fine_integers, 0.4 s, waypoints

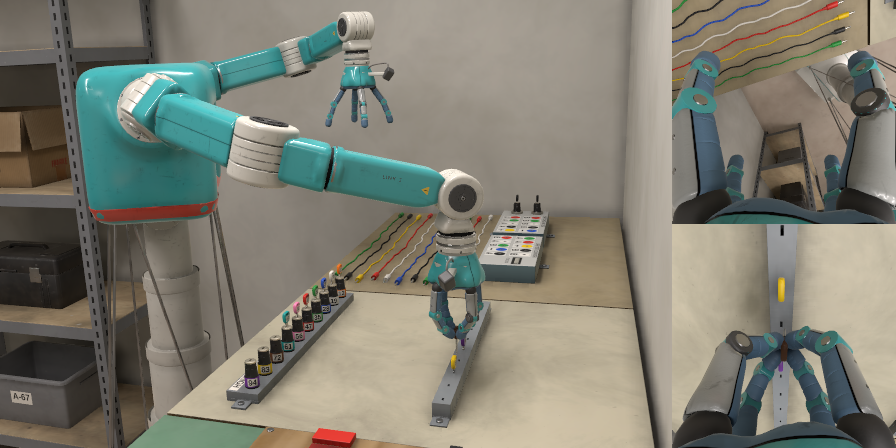R 487 -571 74, -1 -1 -100, -33 94 0, 6, tips 0 -9 122, 10 0 121, 0 10 122, -10 0 121. L 459 108 341, 0 0 -100, 0 -100 0, 126, tips 0 73 123, 73 0 123, 0 -73 123, -73 0 123. Base. Camera 185 -1582 498, 12 97 -23, 99 -13 -5
48739,-57110,7401,5276,-30885,92,569,0,-942,12192,1044,0,12142,0,968,12162,-1020,0,12140,45944,10799,34119,-31414,-7,36,12610,0,7272,12312,7278,0,12309,0,-7277,12310,-7280,0,12308,0,0,0

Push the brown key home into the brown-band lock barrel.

39614,-54280,11953,5265,-30881,68,0,0,-253,11804,-108,0,11578,0,-291,11498,131,0,11571,45883,10796,34142,-31415,-7,10,12610,0,7272,12312,7278,0,12309,0,-7277,12309,-7280,0,12308,4,-2,-1
